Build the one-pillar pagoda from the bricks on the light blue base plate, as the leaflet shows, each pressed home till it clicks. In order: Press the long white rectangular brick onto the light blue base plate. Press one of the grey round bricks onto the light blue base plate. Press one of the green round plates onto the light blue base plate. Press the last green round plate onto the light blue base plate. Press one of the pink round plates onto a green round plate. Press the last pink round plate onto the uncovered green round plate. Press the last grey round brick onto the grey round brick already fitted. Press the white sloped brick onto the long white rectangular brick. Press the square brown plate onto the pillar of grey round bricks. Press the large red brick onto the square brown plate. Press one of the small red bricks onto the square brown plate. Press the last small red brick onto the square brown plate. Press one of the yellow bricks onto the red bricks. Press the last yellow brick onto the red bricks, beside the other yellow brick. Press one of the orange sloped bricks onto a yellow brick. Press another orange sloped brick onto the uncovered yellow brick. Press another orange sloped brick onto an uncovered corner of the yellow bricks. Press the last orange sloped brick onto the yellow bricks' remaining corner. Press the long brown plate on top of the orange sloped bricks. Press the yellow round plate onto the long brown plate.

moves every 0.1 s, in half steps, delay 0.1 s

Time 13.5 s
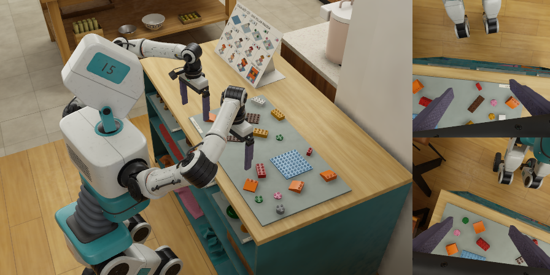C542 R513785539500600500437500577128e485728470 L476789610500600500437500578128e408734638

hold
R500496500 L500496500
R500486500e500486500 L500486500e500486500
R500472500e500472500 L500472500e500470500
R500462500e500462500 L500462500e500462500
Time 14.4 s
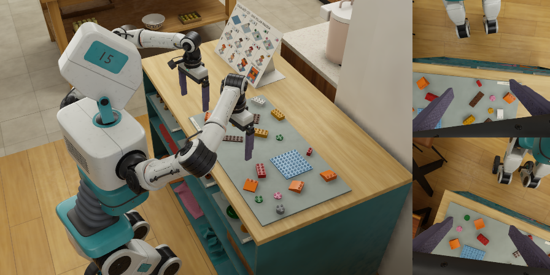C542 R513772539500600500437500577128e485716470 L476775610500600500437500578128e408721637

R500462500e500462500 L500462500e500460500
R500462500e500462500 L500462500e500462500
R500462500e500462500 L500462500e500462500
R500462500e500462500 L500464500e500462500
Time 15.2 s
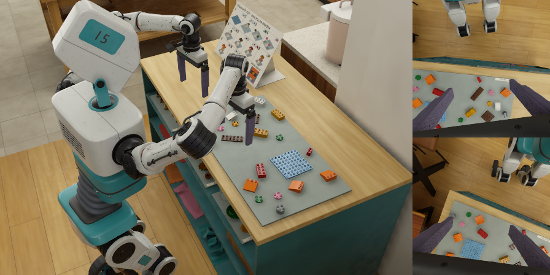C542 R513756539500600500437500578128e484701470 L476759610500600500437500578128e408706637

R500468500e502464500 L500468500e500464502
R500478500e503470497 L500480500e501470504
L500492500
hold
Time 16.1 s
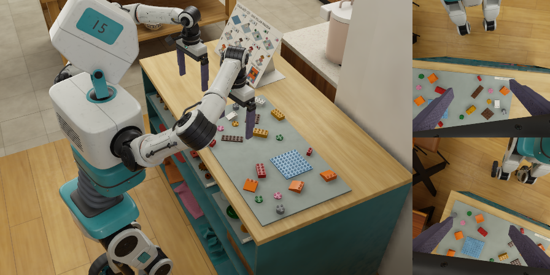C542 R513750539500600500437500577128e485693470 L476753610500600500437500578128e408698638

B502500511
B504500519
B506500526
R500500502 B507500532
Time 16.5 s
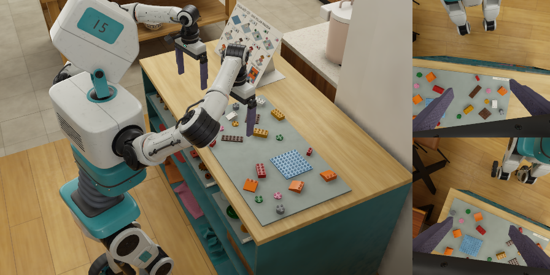C542 R514750545500600500434500575128e490693476 L474753614500600500434500575128e404698640

L500500502 B508500538
R498500502 B510501545
B511501551
B512501556
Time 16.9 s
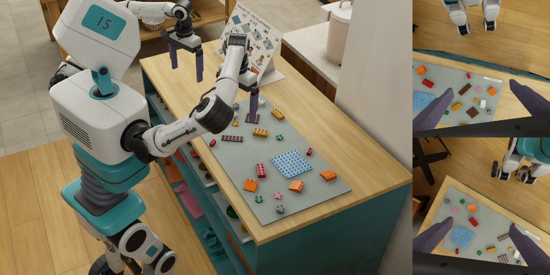C542 R515750563500600500425500566128e501692494 L467753627500600500425500566128e393698644

L498500500 B513500561
B514501566
R500500502 B515501570
B516501573
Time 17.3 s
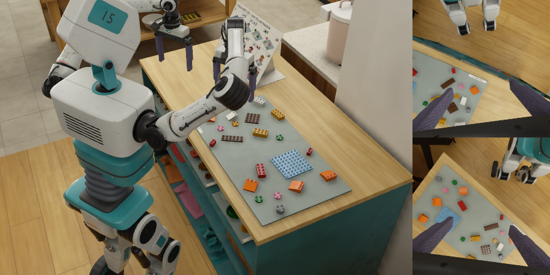C542 R513750592500600500413500550128e513692522 L453753645500600500413500550128e376698647

B516501576
L500500500 B517501578
B517501580
B517501581
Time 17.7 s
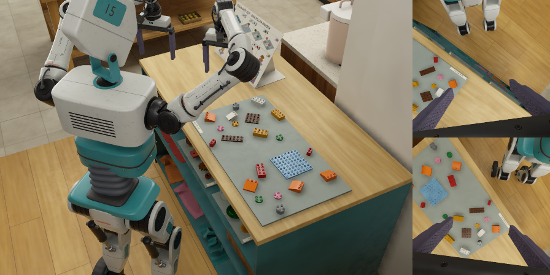C542 R504750621500600500405500530128e518692548 L435753661500600500405500531128e362698646

B517502582
B518502581
B518501580
B517501578
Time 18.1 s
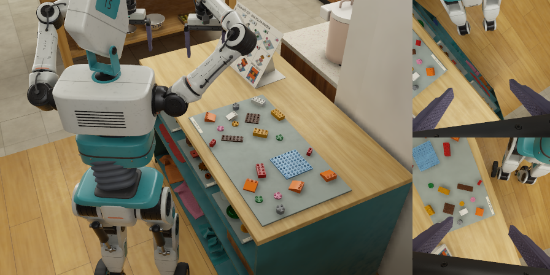C542 R483750657500600500400500502128e516692595 L405753675500600500400500502128e337698640

B516501576
B515501574
B515501571
B515501566
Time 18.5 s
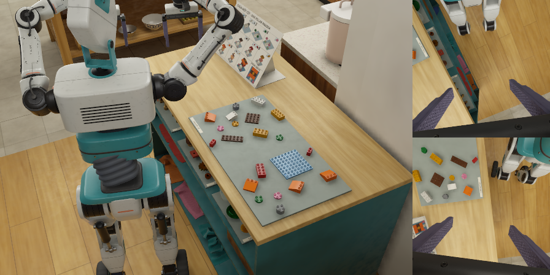C542 R461750678500600500402500481128e509692621 L382753680500600500402500482128e324698632

B513501562
B512501557
B511500551
B510500545
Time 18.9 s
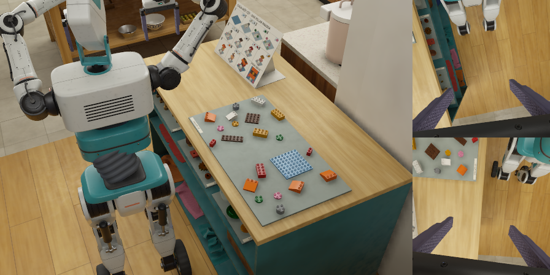C542 R435750695500600500408500461128e492692651 L357753679500600500408500461128e310698620

B508500540
R502500500 B507500533
B506500526
L502500502 B504500519
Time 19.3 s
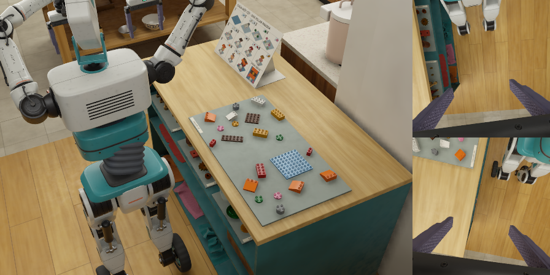C542 R420750701500600500413500450128e483692664 L344753677500600500413500450128e304698613

R502500500 L502500502 B502500512
hold
B494500497
B482501489
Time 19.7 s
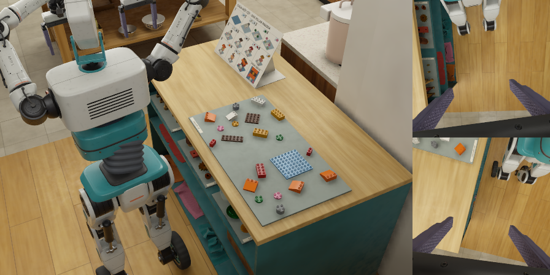C542 R416750703500600500415500448128e481692666 L340753676500600500415500448128e304698612

R503498497 L503498497 B468501481
B456501474
R505498495 B447501470
B442501467
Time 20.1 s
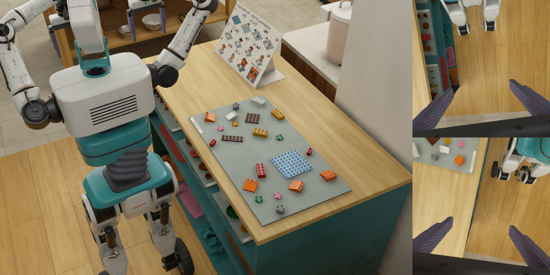C542 R432750687500600500411500454128e497693642 L355753666500600500411500454128e316698602

L502500500 B441502465
B444502466
B449502470
B458501475
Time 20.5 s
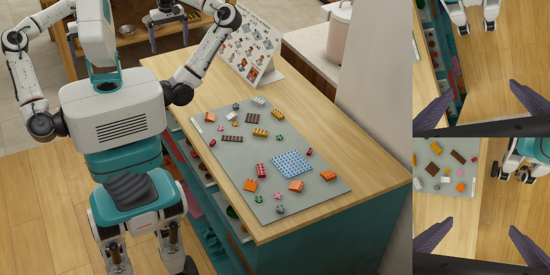C542 R453750663500600500407500462128e511693617 L375753649499600500407500462128e328698592

B469501482
R497500505 L497502503 B483500489
hold
hold
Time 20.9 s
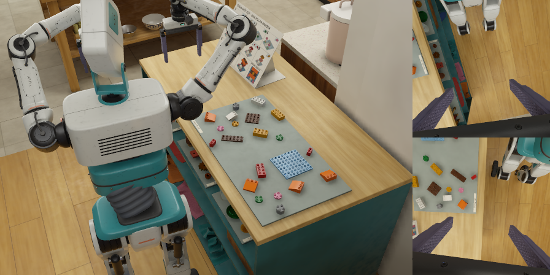C542 R465749646500600500405500468128e520693597 L386753637499600501405500468128e336698583

hold
hold
hold
hold
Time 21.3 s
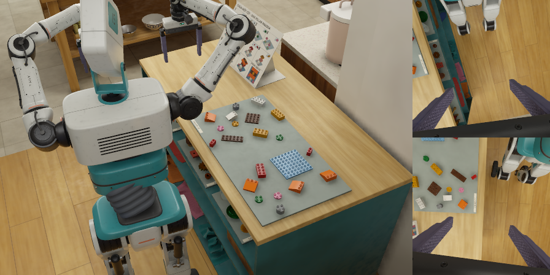C542 R465749648500600500405500468128e520693598 L385753638500600500405500468128e335698583

hold
hold
R500500498500502500500
R500500498498504502500
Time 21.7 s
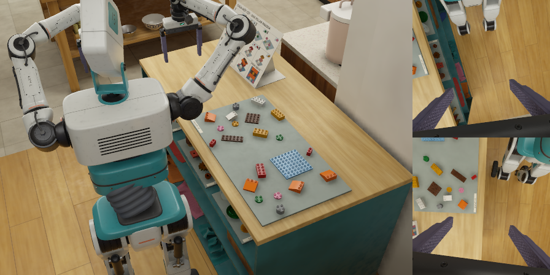C542 R465750648500600500405500468128e520693597 L385753638500600500405500468128e335698583

R499500496497508507500
R501500494494512509500
R500500490492514510500
R498498488492518512500
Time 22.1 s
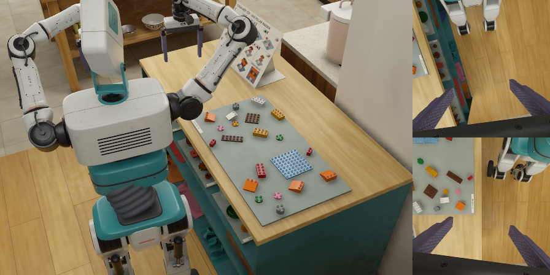C542 R465750646495600497403494475128e522694597 L385753638500600500405500468128e335698583

R497498486491522516500
R497498484488526519500
R494496483484528520500
R492492483480530521500
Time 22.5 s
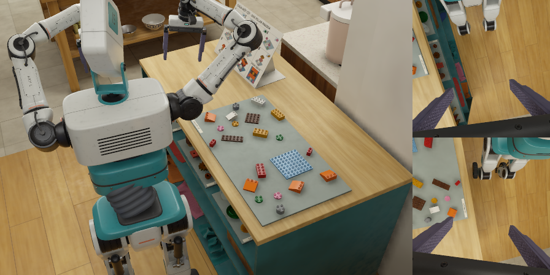C542 R464749643481598491402480494128e528699595 L385753638500600500405500468128e335698583

R490490482476532523500
R490488482475534526500
R490484480471534527500
R487480478467534527500
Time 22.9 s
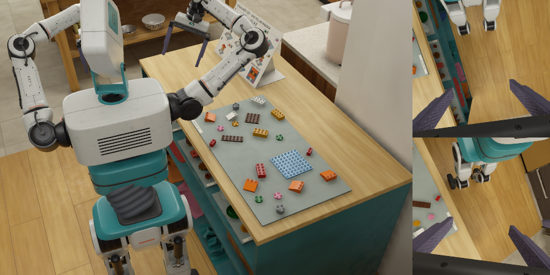C542 R462747639459589481410464524128e534707594 L385753638500600500405500468128e335698583

R487476478461534529500
R488470480457534529500
R490464482451532531500
R490458482448528534500
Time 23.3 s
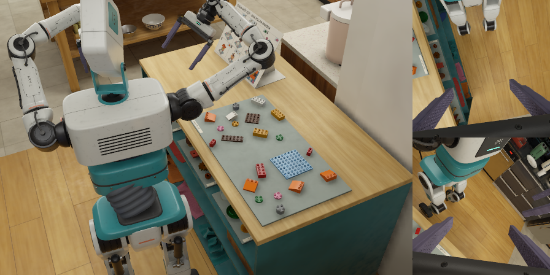C542 R459740634434570471430458558128e540718592 L385753638500600500405500468128e335698583

R494452483442524533500
R499446484438520534500
R503442487434514534500
R512438491429506533500
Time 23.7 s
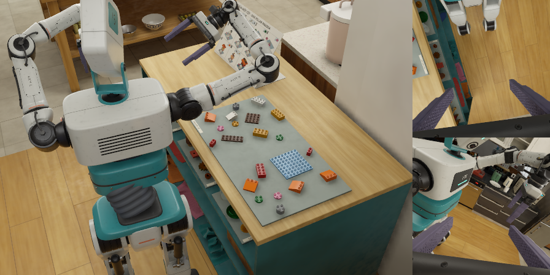C542 R458731631416539462450473582128e544730593 L385753638500600500405500468128e335698583

R519436494427498532500
R528436496425488532500e496580511
R538438504423478533500e487586517
R547440510423468533500e479582525
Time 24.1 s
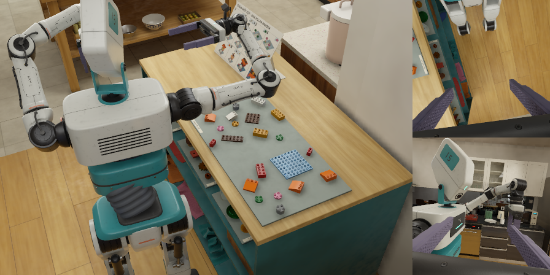C542 R462716630413492452452511587128e544748595 L385753638500600500405500468128e335698583

R552446516427458532500e471584527
R558452524429448529500e462584531
R564460533432436529500e454578534
R566472541441426529500e444576536
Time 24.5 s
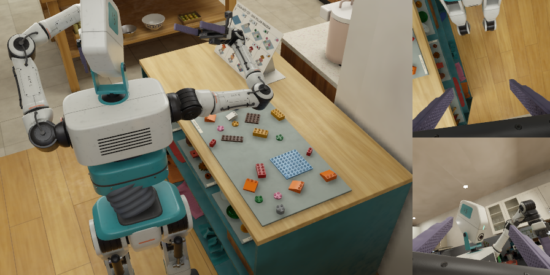C542 R474704633437443447423538551128e538766601 L385753638500600500405500468128e335698583

R564486552447418528500e436572538
R558496563455410528500e430564537
R548508574463404528500e421558541
R536518582471396529500
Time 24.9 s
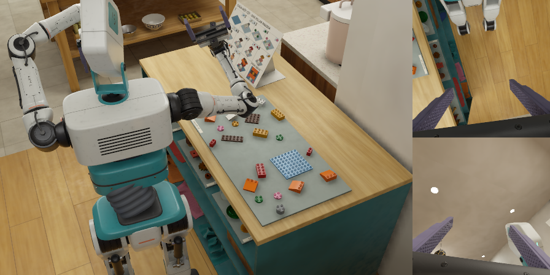C542 R488700645486413453406526480128e524782610 L385753638500600500405500468128e335698583

R517526590482392530500
R496534597493390532500
R472538602499388535500
R448538603508386539500e392512533
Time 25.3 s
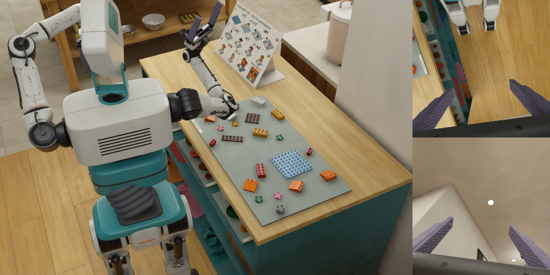C542 R492707668543412481460500408128e496793621 L385753638500600500405500468128e335698583

R429536599516388548500e388498532
R451530586520404565500e383488529
R536530554509448582500e405482522
R621538513487496583500
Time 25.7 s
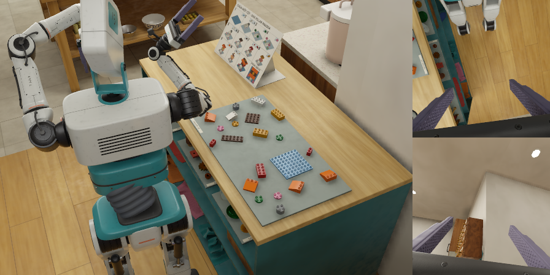C542 R481715688578440519533514407128e472790628 L385753638500600500405500468128e335698583

R656556485473520573500
R650576472467522568500
R630590466467516566500e481488506
R614592458472514563500e479486507
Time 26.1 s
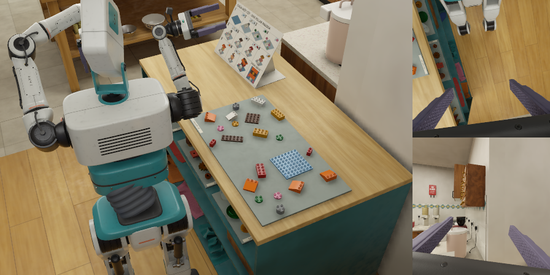C542 R513729685599495515515509402128e467787629 L385753638500600500405500468128e335698583

R604586443482518559500e486482509
R599574428495526552500e493478514
R594564415505534544500e497476515
R588562402508542537500e499476515
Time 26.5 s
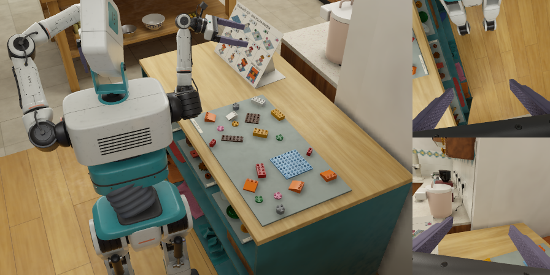C542 R532745675594534502501503400128e465784631 L385753638500600500405500468128e335698583

R574566396507544535500e501474514
R558572398505544534500e501474512
R542576401503542534500e501474512
R527580404501540535500e502476512
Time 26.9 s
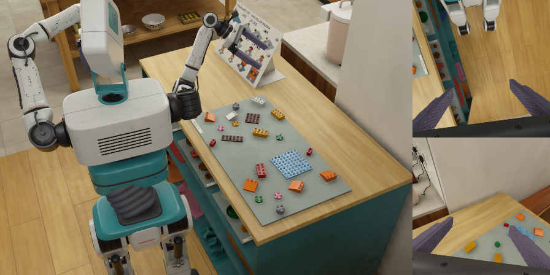C542 R548760654578559479470506405128e464778634 L385753638500600500405500468128e335698583

R513582407499538533500e502478510
R500582412497536533500e502480508
R487582421495534534500e502480508
R479578429494530532500e500478508
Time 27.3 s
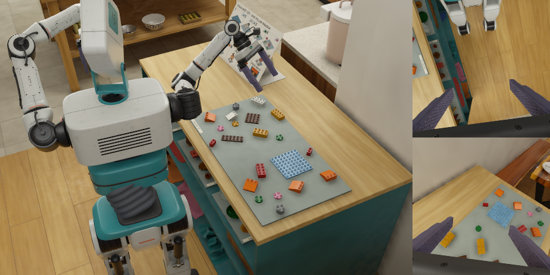C542 R551780633547578459442493419128e464772637 L385753638500600500405500468128e335698583

R473572440496526529500e498476509
R470564455500520529500e498470511
R473558477505514525500e499458513
R482550502513506522500e495446513
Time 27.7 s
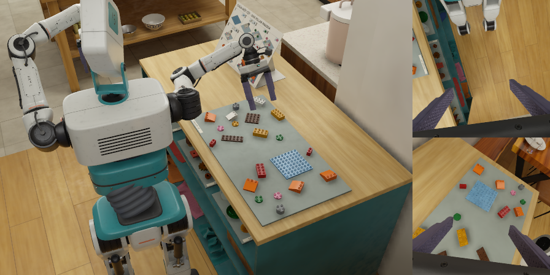C542 R545796621520586452432477430128e464765639 L385753638500600500405500468128e335698583

R489540525520500516500e497438513
R494532538523498512500e492438510
R493526544522496508500e495440507
R491522545522496506500e493446504
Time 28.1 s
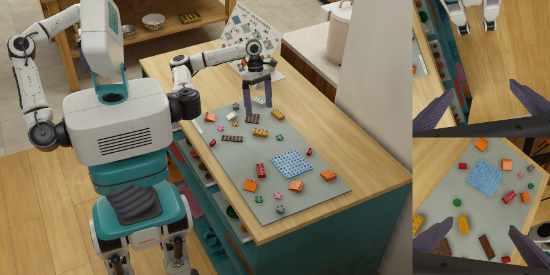C542 R543804626509593464434478428128e463755641 L385753638500600500405500468128e335698583

R491518545522496506500e497448503
R489516545520496506500e498450500
R489514543519496504500e498454498
R486510542517498505500e495456497
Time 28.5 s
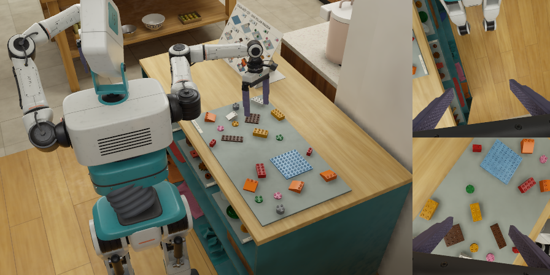C542 R540809637505598481437488423128e462741641 L385753638500600500405500468128e335698583

R486508538515498505500e497462497
R487506535515498503500e499466496
R489504533513500503500e499472496
R489502527511500504500e499476496
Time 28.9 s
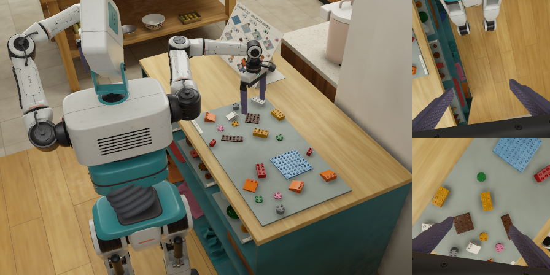C542 R538811645502600491439495421128e462734641 L385753638500600500405500468128e335698583

R490502522509498502500e499478496
R494500518506500501500e502486498
R495500513504500501500e500490498
R496500511504500501500e500490498
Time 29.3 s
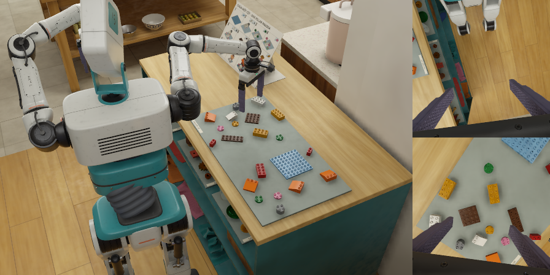C542 R536811650501600498439499421128e462730640 L385753638500600500405500468128e335698583

hold
hold
R504500511
R510504527500500500460
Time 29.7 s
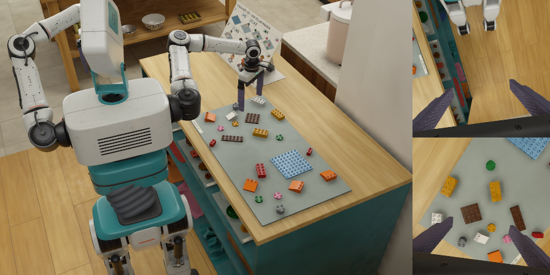C542 R535811652500600500439500421128e463729640 L385753638500600500405500468128e335698583

R516518548500500500460
R524534566500500500460
R529542578
R530544584
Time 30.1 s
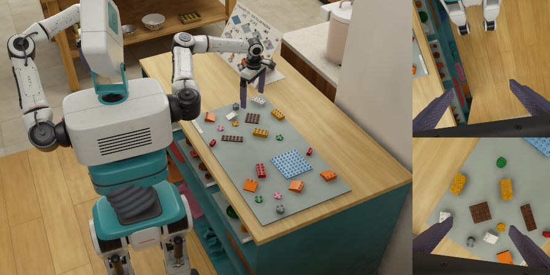C542 R539816664500600499439499421128e471735642 L385753638500600500405500468128e335698583

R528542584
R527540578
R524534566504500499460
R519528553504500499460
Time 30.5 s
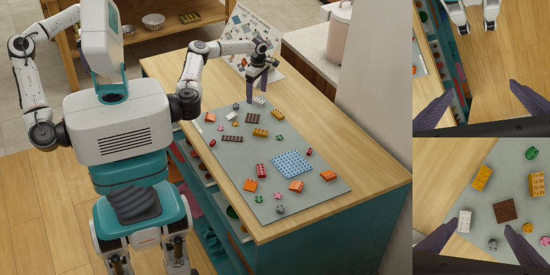C542 R545825681500600499439499421085e485745641 L385753638500600500405500468128e335698583

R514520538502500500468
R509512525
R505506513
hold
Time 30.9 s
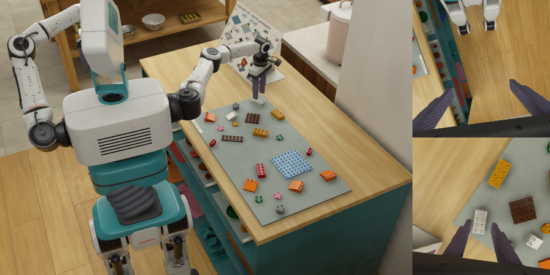C542 R548829688500600499439499421045e493748640 L385753638500600500405500468128e335698583

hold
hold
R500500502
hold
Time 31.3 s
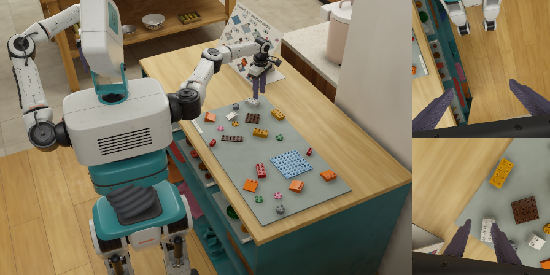C542 R548829689500600500439500421045e493749639 L385753638500600500405500468128e335698583

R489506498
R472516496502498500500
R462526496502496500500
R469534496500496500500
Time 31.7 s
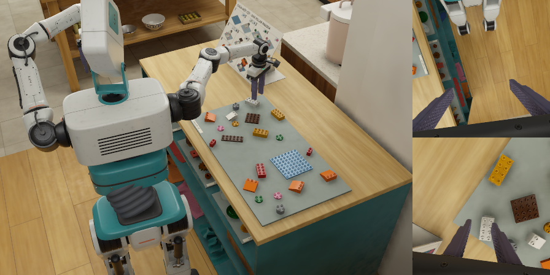C542 R545831688500600500439500421045e489749640 L385753638500600500405500468128e335698583

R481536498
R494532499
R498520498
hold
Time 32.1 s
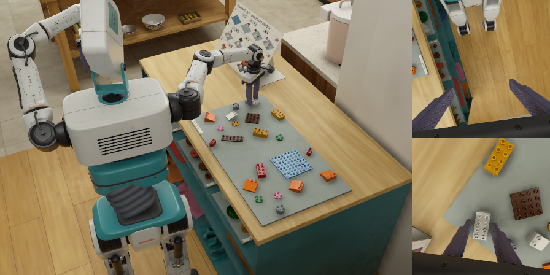C542 R541839688500600500441500419045e485752641 L385753638500600500405500468128e335698583

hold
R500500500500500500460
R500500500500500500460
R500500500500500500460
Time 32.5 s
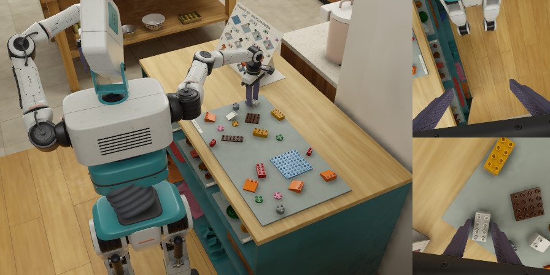C542 R540839688500600500441500419031e485752641 L385753638500600500405500468128e335698583

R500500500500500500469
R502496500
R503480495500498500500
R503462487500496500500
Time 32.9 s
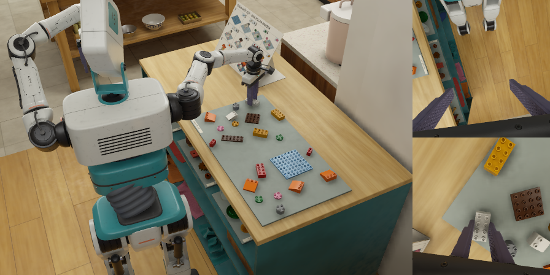C542 R541837687500600501441500419030e484751641 L385753638500600500405500468128e335698583

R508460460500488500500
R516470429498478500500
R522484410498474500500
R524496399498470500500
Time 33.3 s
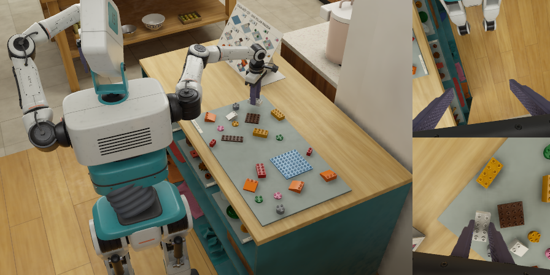C542 R544831674500600501453501412030e478744642 L385753638500600500405500468128e335698583

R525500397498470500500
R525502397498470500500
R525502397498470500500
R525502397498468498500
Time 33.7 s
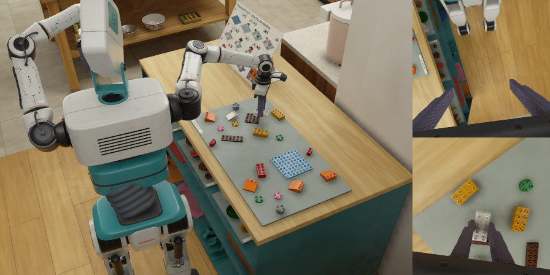C542 R550831650500600501475501403030e479740642 L385753638500600500405500468128e335698583

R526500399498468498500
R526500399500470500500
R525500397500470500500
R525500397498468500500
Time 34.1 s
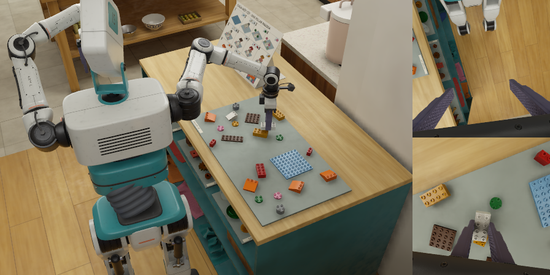C542 R555831627500600501499501400030e486738641 L385753638500600500405500468128e335698583

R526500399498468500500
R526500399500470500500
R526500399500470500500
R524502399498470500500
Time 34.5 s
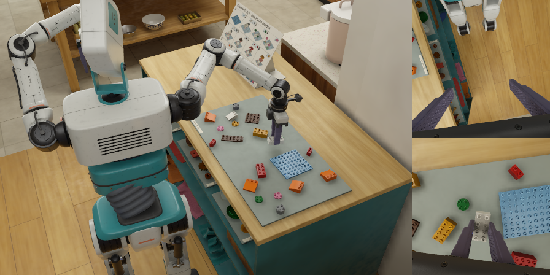C542 R561831605500600501522501403030e499738637 L385753638500600500405500468128e335698583

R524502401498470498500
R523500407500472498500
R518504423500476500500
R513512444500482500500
